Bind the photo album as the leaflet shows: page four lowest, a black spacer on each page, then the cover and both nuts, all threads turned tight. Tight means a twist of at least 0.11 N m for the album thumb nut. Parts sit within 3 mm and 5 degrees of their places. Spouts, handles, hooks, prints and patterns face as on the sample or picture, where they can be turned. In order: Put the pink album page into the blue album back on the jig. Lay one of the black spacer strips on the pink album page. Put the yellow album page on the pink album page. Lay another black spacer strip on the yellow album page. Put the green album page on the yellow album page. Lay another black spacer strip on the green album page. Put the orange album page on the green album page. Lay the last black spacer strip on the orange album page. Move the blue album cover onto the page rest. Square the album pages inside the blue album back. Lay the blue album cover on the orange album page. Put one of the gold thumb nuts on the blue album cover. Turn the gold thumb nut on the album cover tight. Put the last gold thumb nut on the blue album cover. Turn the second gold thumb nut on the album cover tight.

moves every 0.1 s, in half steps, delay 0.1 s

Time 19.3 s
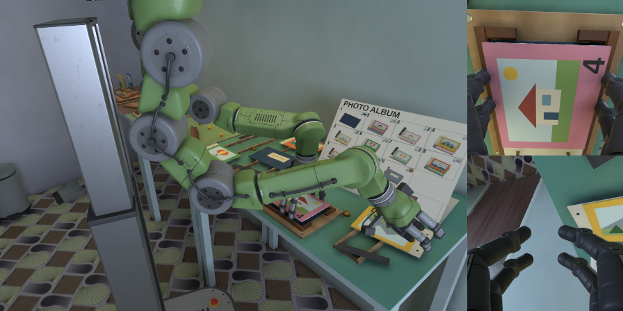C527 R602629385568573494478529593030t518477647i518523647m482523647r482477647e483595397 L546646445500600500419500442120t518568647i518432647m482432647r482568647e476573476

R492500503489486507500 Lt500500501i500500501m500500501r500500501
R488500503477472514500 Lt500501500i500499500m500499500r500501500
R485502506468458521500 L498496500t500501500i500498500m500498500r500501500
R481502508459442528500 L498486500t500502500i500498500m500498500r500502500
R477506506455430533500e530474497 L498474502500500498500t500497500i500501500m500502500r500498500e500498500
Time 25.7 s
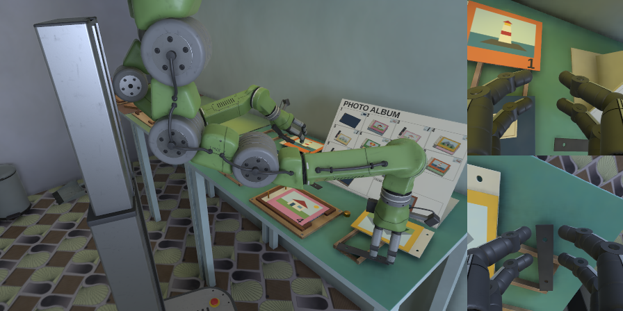C527 R584643390500600500449500414029t518477646i518523646m482523646r482477647e507579395 L558627528565573521560467427029t518523646i518478646m482477646r482523646e444588492

R498516500t500505499i500491498m500492498r500509498
R498518500t500503500i500496500m500497500r500504500
R498516500t500504501i500497501m500496501r500503501
R498512500t500503501i500498501m500498501r500503501
R498506500t500504500i500496500m500496500r500504500
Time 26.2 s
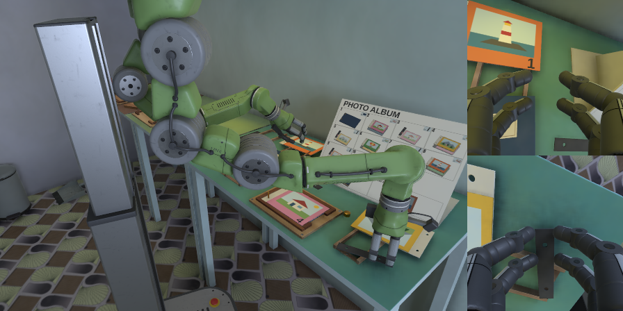C527 R584648390500600500449499414018t518483647i518517646m482518646r482483647e507580395 L558627528565573521560467427029t518523646i518478646m482477646r482523646e444588492

Rt500505500i500495500m500495500r500504500
Rt500503499i500497499m500496499r500504499
Rt500505498i500493497m500492497r500508497
Rt500507496i500489495m500487494r500512494
Rr500512495
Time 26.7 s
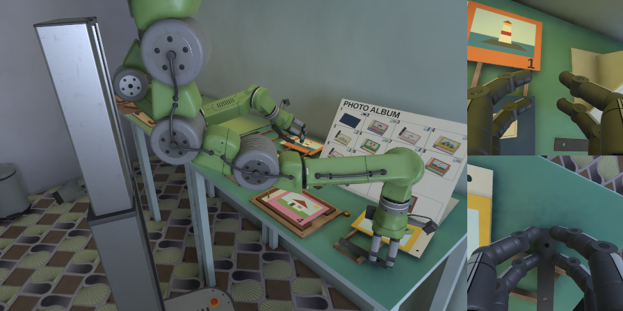C527 R584648390500600500449500414008t518488646i518512645m482514646r482487646e507580395 L558627528565573521560467427029t518523646i518478646m482477646r482523646e444588492

Ri500494498m500488495r500511495
Rt500498501i500502501m500493497r500507497
Rt500491502i500511503m500502499r500497499
Rt500486503i500517503m500508500r500491500
Rt500488502i500515503m500509501r500489501
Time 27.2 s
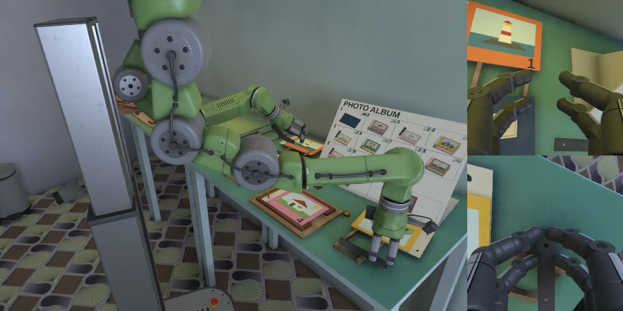C527 R584648390500600500449500414007t518487645i518510644m482515646r482487645e507580395 L558627528565573521560467427029t518523646i518478646m482477646r482523646e444588492

hold
Rr500496501
Rt500499500m500501500r500496501
Ri500501500
Rr500496501
hold
R498494502r500495501
R498488502
